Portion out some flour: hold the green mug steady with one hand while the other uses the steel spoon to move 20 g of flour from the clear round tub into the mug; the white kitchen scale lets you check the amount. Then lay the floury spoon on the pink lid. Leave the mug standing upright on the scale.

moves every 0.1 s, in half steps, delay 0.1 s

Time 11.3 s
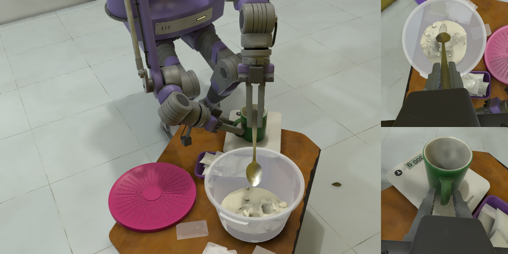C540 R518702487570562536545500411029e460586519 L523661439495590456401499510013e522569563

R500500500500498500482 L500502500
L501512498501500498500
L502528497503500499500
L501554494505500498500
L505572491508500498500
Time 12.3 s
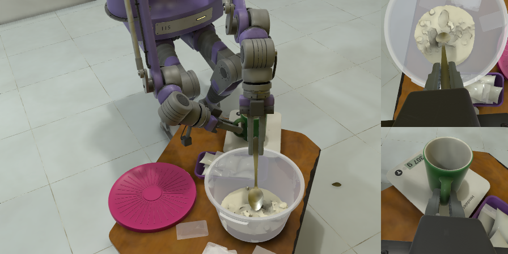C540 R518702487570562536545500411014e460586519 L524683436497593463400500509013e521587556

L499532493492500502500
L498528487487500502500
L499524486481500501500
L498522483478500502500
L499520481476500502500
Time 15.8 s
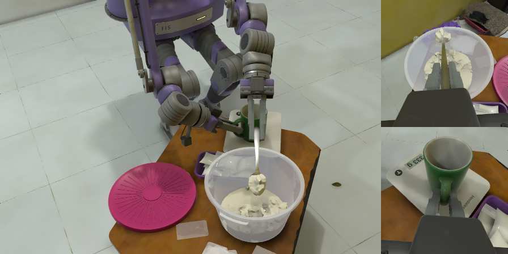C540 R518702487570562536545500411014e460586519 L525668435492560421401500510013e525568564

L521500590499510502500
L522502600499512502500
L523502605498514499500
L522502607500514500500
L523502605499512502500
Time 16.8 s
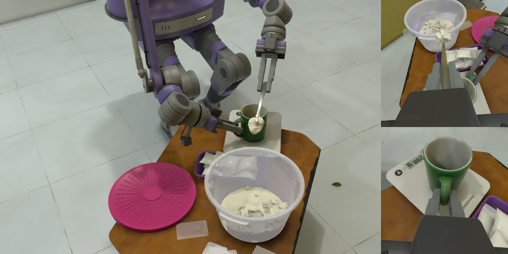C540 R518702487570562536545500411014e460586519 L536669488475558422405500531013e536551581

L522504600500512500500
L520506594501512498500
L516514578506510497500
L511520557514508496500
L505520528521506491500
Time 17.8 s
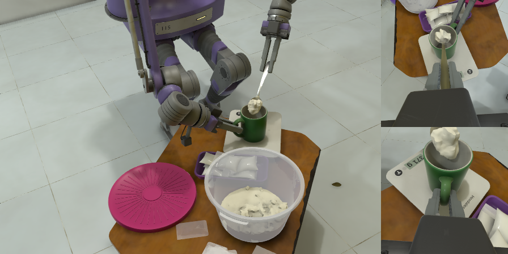C540 R518702487570562536545500411014e460586519 L541673516473578444410500543013e535542593

L488480477532500484500
L487480474532500484500
L488480473534498485500
L486480472534498485500
L485482469532500484500
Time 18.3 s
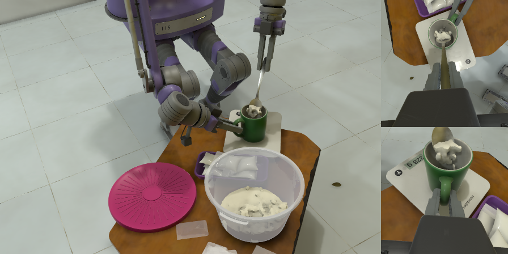C540 R518702487570562536545500411014e460586519 L538667509487595472410500543013e528538596

L485484469532500484500
L486488472529500484500
L487492474526500487500
L490496481518500492500
L495498488512500495500
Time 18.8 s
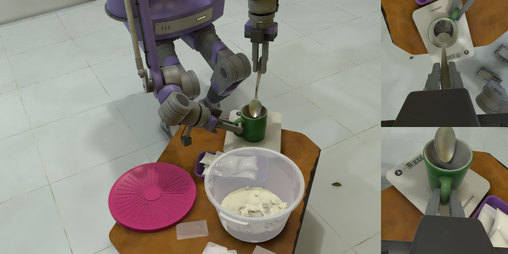C540 R518702487570562536545500411014e460586519 L534663502501600501410501543013e525544586

L497498496
hold
L500500500
hold
R500500500500500500516 L500498500
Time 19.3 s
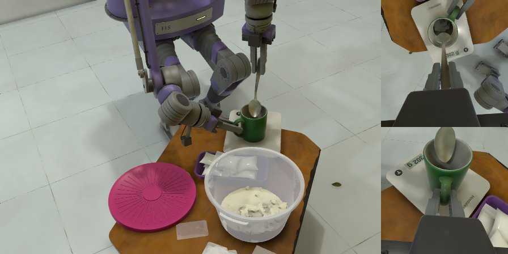C540 R518702487570562536545500411014e460586519 L533663500503600506410500543013e525546583

L501492503496500503500
L503482506491500504500
L505468512482500508500
L507456516475500511500
L508456507474498513500
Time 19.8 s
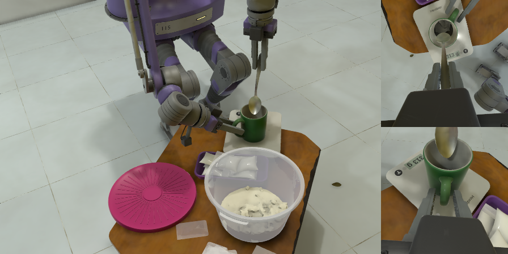C540 R518702487570562536545500411030e460586519 L534659501500600499410500543013e525542589

L505462491474496513500
L498478462478494511500
L495492435482492508500
L491506414483492506500
L488512404483492506500
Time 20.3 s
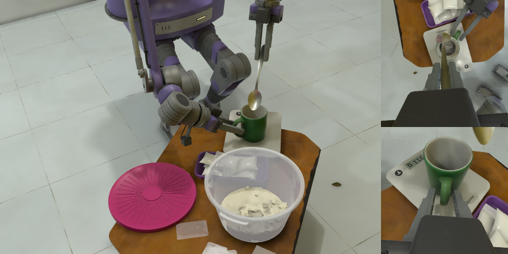C540 R518702487570562536545500411030e460586519 L535651497491597479408500540013e526538596

L487514401485490506500
L488514399485490506500
L488514399485490506500
L485514400485490506500
L485516400486490504500
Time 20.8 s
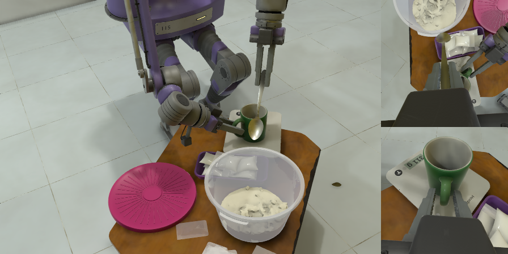C540 R518702487570562535545500411030e460586519 L532655468488592464405500531013e527548581

L484518402487492502500
L485520409493494501500
L483520419498496499500
L487518442503498499500
L493514464
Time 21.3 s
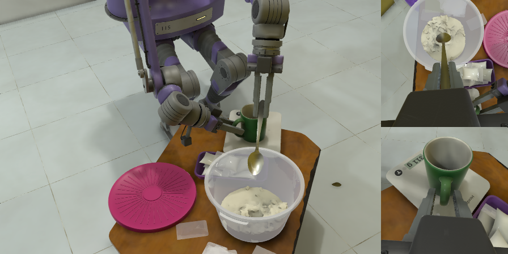C540 R518702487570562535545500411030e460586519 L527660443489589456403500524013e525565566

L495506484
L498500495500500500500
hold
hold
R502500501500500500481 L498512499501500498500
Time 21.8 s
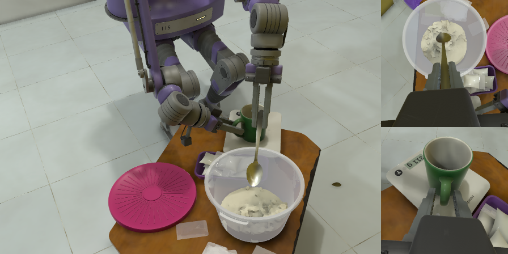C540 R518702487570562536545500411030e460586519 L526661438489590457403500524013e524571563

L497528498503500499500
L496550495505500498500
L497568494508500498500
L497574494510500499500
L497572494508498498500
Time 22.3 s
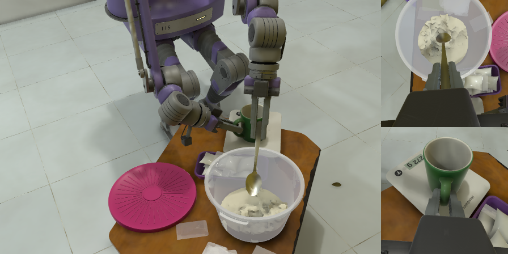C540 R519702487570562536545500411014e460586520 L526672437491592461403500524013e524579559

R500500500500500500497 L497560494
L497546494
L498538495
L498536495497500501500
L499532493492500502500
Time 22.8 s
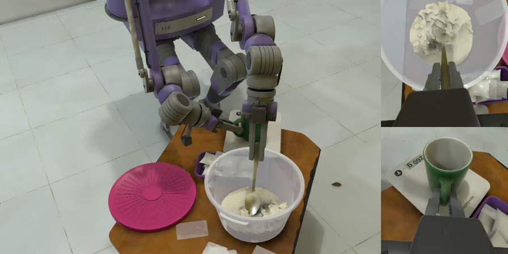C540 R519702487570562536545500411014e460586520 L525687435492593464403500523013e523592554

L499528490489500503500
L498524487484500505500
L494522485479500504500
L495520484478500506500
L495518481478502506500
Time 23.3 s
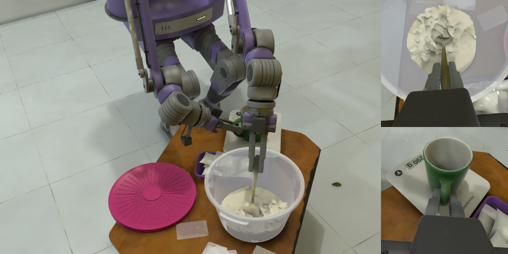C540 R519702487570562536545500411014e460586520 L524694432489587453403500523013e524594554

L496512482478500506500
L498504487478500506500
L499492493479500504500
L499478497481500505500
L499466502486500504500
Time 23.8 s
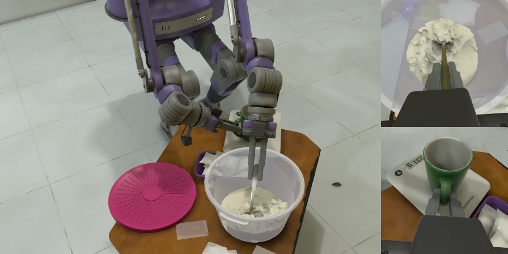C540 R519702487570562536545500411014e460586520 L523696429485576437403500524013e525594554

L501460503489500503500
L499454502492500502500
L501452503492500502500
L501446507490500501500
L503440511489500503500
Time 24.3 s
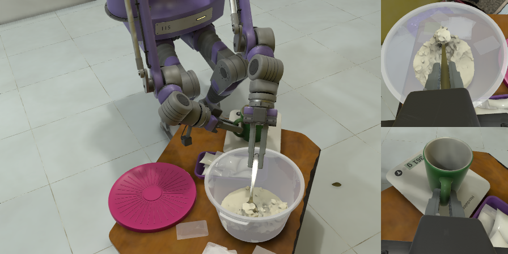C540 R519702487570562536545500411014e460586520 L523685429483569429403500523013e526585557

L504438514489500503500
L505440512489500503500
L503454511492500502500
L502472505495500502500
L501486503
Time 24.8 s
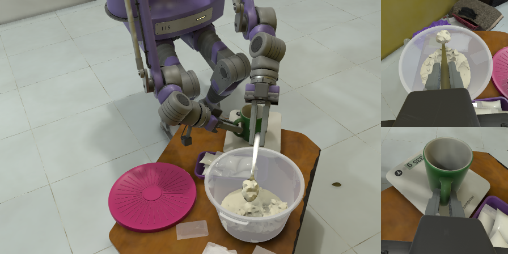C540 R519702487570562536545500411014e460586520 L524670432481561423403500523013e527572562

hold
hold
hold
hold
hold
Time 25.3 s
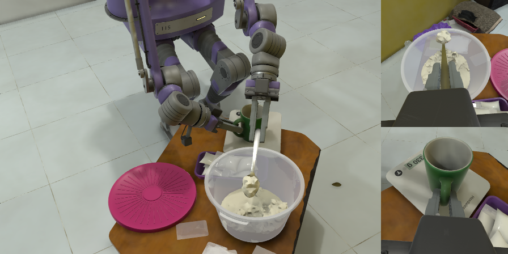C540 R519702487570562536545500411014e460586520 L524668433481560423403500523013e527571563

L503500511498502499500
L506500526
L511500550500502500500
L514502570499504502500
L517500588497506501500
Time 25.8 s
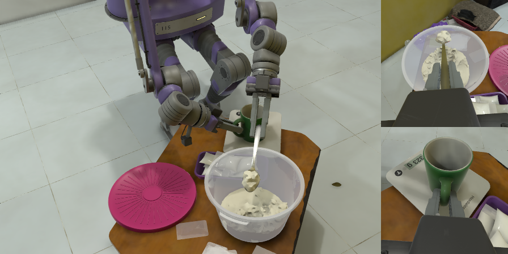C540 R519702487570562536545500411014e460586520 L525668438481560422403500524013e528568565

L521500601498506499500
L521502606500506500500
L522502607499508502500
L521502606499508502500
L521502606499506502500
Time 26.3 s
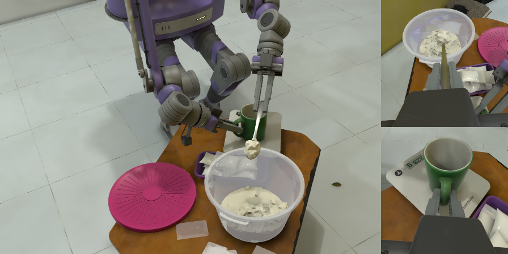C540 R519702487570562536545500411014e460586520 L531669465476558422405500530013e532557575

L521502606500506500500
L523502605498508499500
L523502605497508501500
L523504605499506502500
L521504601500506500500
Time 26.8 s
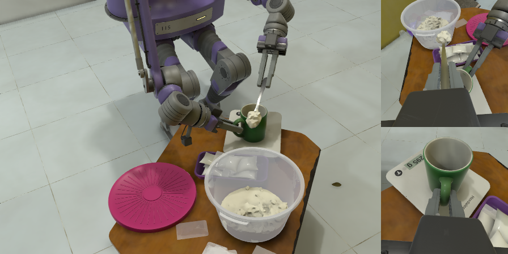C540 R519702487570562536545500411014e460586519 L536669494471557423407501535013e537551582

L519506596503506499500
L516514578508506498500
L511520554515504494500
L503520527521502491500
L499514506527502488500
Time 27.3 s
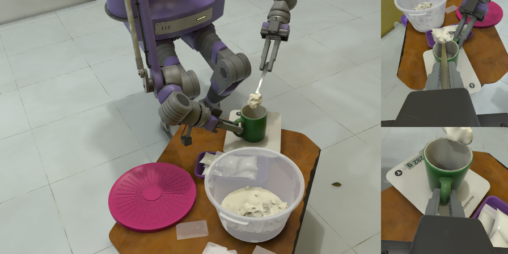C540 R519702487570562536545500411014e460586519 L541672517469561427408500540013e542549587

L496504491531500485500
L493492484534500485500
L493484480534500485500
L491480479534500485500
L490480476533500486500
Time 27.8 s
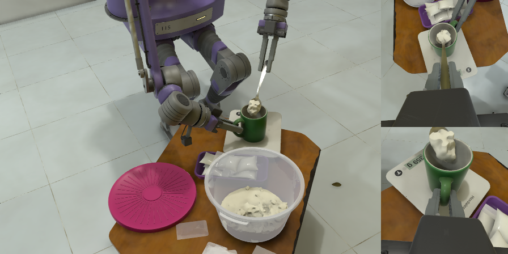C540 R519702487570562536545500411014e460586520 L540672515477583449409500541013e532540595

L490480474533500486500
L489480471534500485500
L487480470532500484500
L485482469532500484500
L485484469534500485500
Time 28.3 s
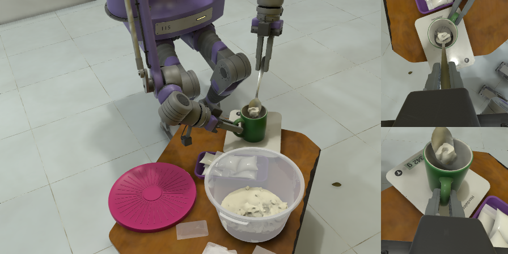C540 R519702487570562536545500411014e460586520 L537666508490597478409500541013e527539595

L486488472530500487500
L487492474525500489500
L492494482518500492500
L495498488512500495500
L498500495
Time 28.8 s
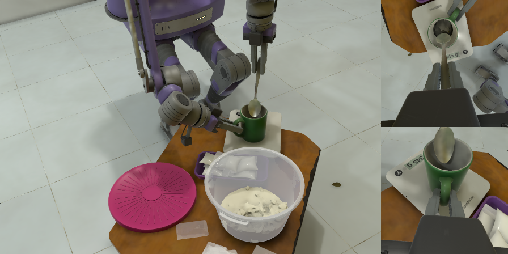C540 R519702487570562536545500411014e460586520 L534663501501600503409500541013e525545584

L499500497
hold
hold
R500500500500500500516 L501494503497500501500
L502486505494500503500
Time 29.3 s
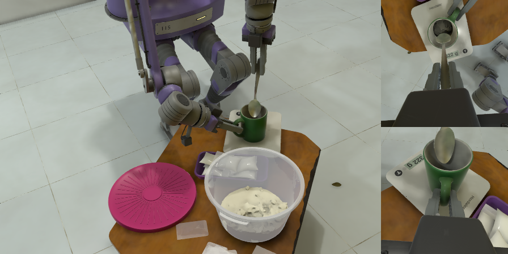C540 R519702487570562536545500411014e460586519 L533663500502600506409500541013e525546583

L504476509488500505500
L507470513483500506500
L507464516479500509500
L507462516478500511500
L508464514481502510500
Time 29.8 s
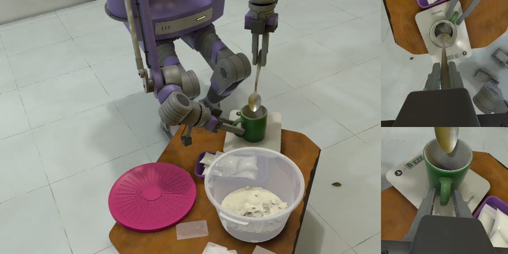C540 R519702487570562536545500411030e460586519 L534656503497600493409500541013e525539593

L507468513482502508500
L504476509485500506500
L503484506491500504500
L501494503496500503500
L500498500
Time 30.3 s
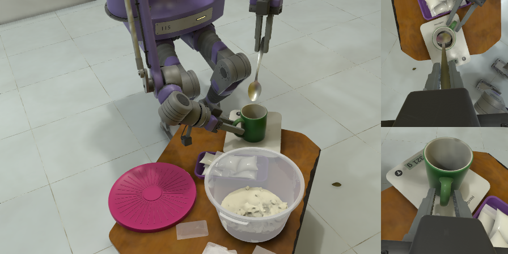C540 R519702487570562536545500411030e460586519 L536649506491597479409500541013e525534604

hold
L500500500
R498500499500500500510
R491494495
R483486493
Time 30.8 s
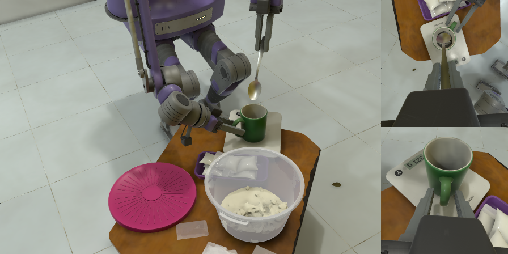C540 R518702487570562536545500411040e460586519 L536649506490597478409500541013e525533604

R471474486
R456464480 L498500499
R441460478501504503500 L489506491497500501500
R429460479501510507500 L477512484494498503500
R417460481500518512500 L458520472491496504500
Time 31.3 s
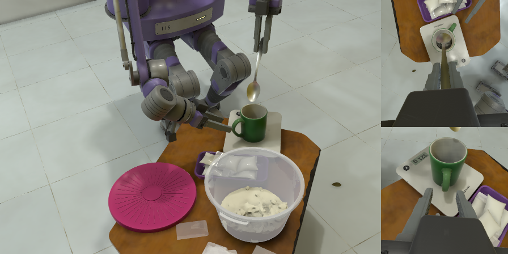C540 R507694482570563534543501410040e455579520 L534650504490597477409500541013e525534604

R406462484501524514500 L442528460488494505500
R399466487502528517500 L431536452484494507500
R398466486502528517500 L427538450483492506500
R396466485501528519500 L426538449483492506500
R395466487501530519500 L426538449483494506500
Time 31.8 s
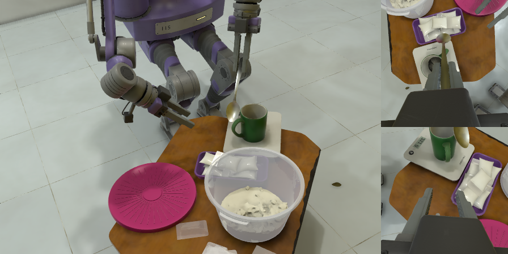C540 R480684478566573518520507402040e444564526 L517658493487592464406501535013e523537596

R395466487501530519500 L426538449484494507500
R395464487501528519500 L424540448484492507500
R395464487502528517500 L424540448483492506500
R395466487502528517500 L424540448483494506500
R395466487503528520500 L424540448484494505500
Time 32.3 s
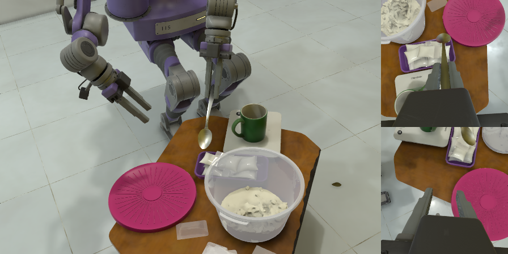C540 R452674474556583502491509401040e435551536 L497669478485585449404500529013e518546582

R395464487503530520500 L422542447484492505500
R394464488501530519500 L422542447484492505500
R392466487501528519500 L420540446482494504500
R392466487501528519500 L420540446482494504500
R394464488501528519500 L420542446484494505500
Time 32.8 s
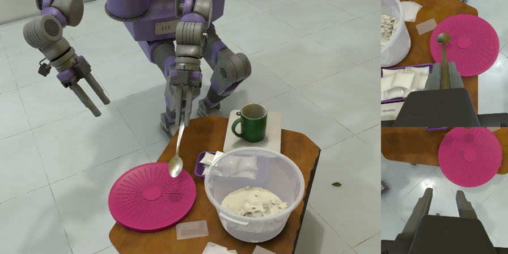C540 R423665470539591491463506407040e431544545 L476681464486575435403501522013e508561568

R398466489502528517500 L424544448484494505500
R406468488502526517500 L429546451482494504500
R429476492501520514500 L444550461482494504500
R454484497500512509500 L461554476485496503500
R478492499500506504500 L481558489485498503500
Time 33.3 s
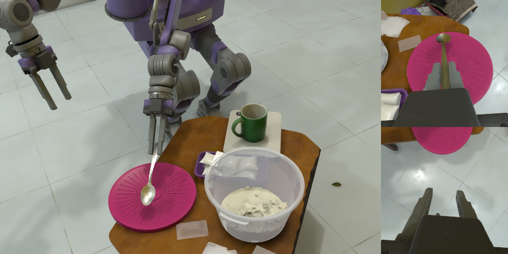C540 R399656468523596485443501418040e428540549 L457694451487563423401500517013e496581559

R494498499 L494558499487500502500
L501550503490500501500
L502538501495500502500
L502530501
L502526501
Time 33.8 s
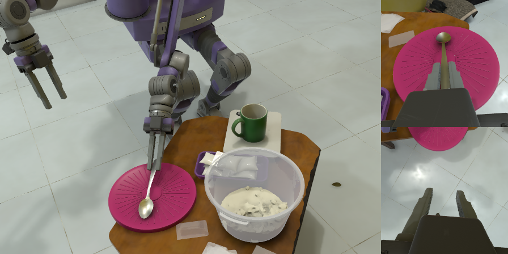C540 R397656467522596484442500419040e428540550 L456706450487555418401500516013e492596555

L500524500
L500522500
L500522500
L500520500
L500516500
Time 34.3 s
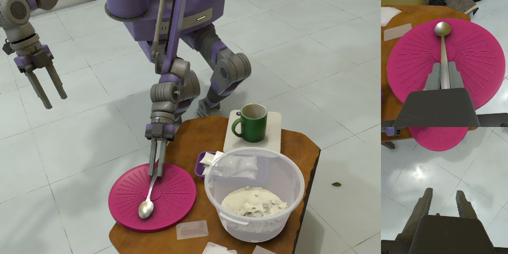C540 R397656468522596484442500419040e428540550 L456713451486555418401500516013e492602554

L500510500
hold
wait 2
L500500500500500500527
hold
hold
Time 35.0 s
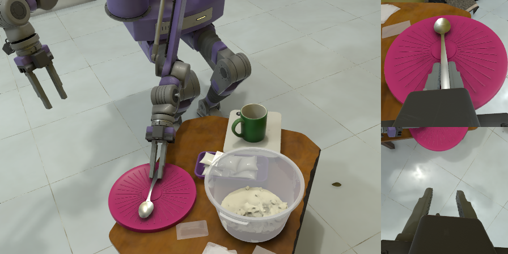C540 R397656468522596484442500419040e428540550 L456715451486555418401500516013e491604554

hold
hold
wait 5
L500498500
L500490500
L501478503
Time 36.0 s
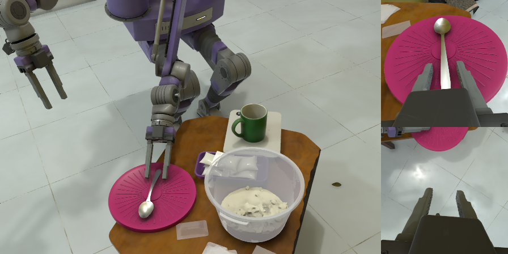C540 R397656468522596484442500419040e428540550 L456714451486555418401500516040e491604554

L502464505
L501448507
L501432510
L502420513
L503414515
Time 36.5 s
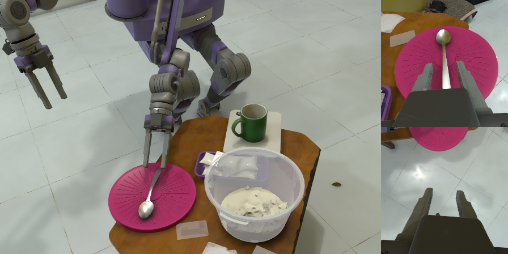C540 R397656467522596484442500419040e428540550 L456703452486555418401500516040e493593556

L503414515
L503420515
L502434513
L501456507
L501476503
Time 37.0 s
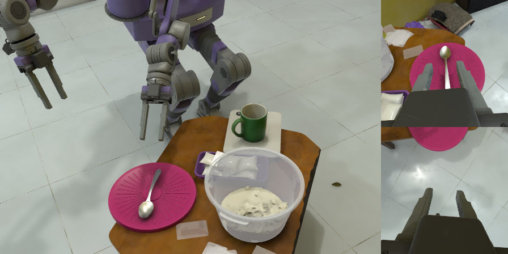C540 R397656468522596484442500419040e428540550 L457681456486556418401500516040e496573562

L502490501
hold
hold
hold
hold
